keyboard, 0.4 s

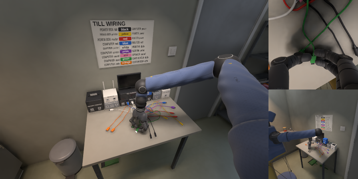R 29 691 532, -6 99 -10, 85 0 -53, 8, tips 0 -16 158, 15 11 160, -15 16 160. Base. Head -17 32. Camera 1499, 0 54 84, 100 0 0

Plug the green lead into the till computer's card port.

> d16 r27 w19 e13 x8 thumb 0 3 -1 index 0 -2 -1 middle 0 -2 -1
